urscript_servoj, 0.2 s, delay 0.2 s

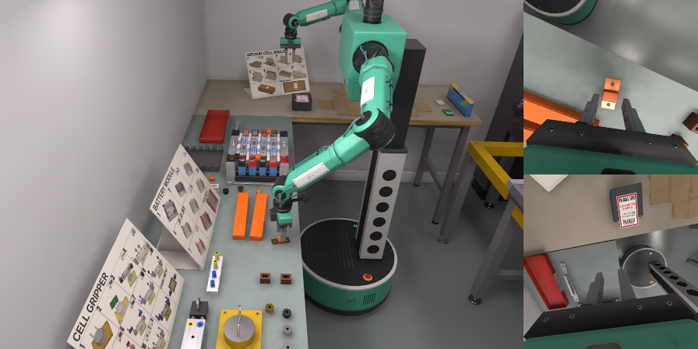R joints 53 103 -61 126 -88 80 116, 358 -505 350, -1 0 -100, -100 0 1, 26. L joints 48 79 -93 91 79 -45 29, 400 584 39, 0 0 -100, -23 97 0, 41. Torso joints 865. Base. Camera 445 1734 1056, 2 -84 -55, -100 -3 1
servoj([0.9187, 1.7918, -1.0580, 2.2058, -1.5381, 1.3957, 2.0181]) # right
rq_move(195) # right
servoj([0.8344, 1.3807, -1.6275, 1.5822, 1.3846, -0.7913, 0.5106]) # left
rq_move(160) # left
set_torso([0.865])
set_base([0.000, 0.000, 0.0000])

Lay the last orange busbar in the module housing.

servoj([0.7993, 1.3336, -1.6340, 1.5226, 1.3844, -0.7482, 0.5066]) # left
set_base([0.000, 0.000, -0.0003])
